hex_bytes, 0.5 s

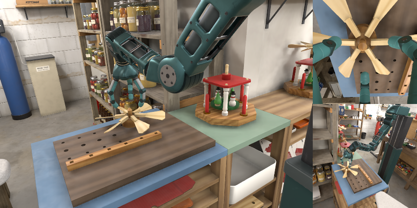R -122 293 795, 0 100 0, -2 0 -100, 88, tips 0 -52 152, 45 26 153, -45 26 153. Base. Camera 1213, -2 36 93, 100 6 0

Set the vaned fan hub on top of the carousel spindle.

7E27D08B97FD7F98AF675800800800800800800800800800800800800
